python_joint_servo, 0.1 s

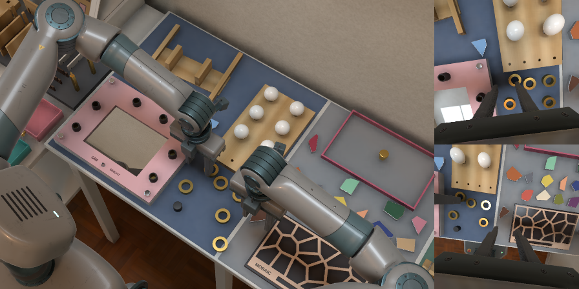R joints 83 51 -78 135 91 -98 88, 440 -226 894, 0 0 -100, -7 -100 0, 48. L joints 99 12 -111 106 93 -70 88, 519 -17 816, 0 1 -100, -7 -100 -1, 48. Torso joints 621. Base. Camera -43 -431 2226, 40 25 -88, 51 -86 -2
right.servo_j([1.446, 0.889, -1.354, 2.350, 1.593, -1.712, 1.528])
right.gripper.move(0.048)
left.servo_j([1.735, 0.210, -1.939, 1.856, 1.632, -1.214, 1.532])
left.gripper.move(0.048)
torso.move(0.621)
base.move(0.000, 0.000, 0.000)

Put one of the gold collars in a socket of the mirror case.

left.servo_j([1.740, 0.212, -1.937, 1.874, 1.631, -1.215, 1.549])
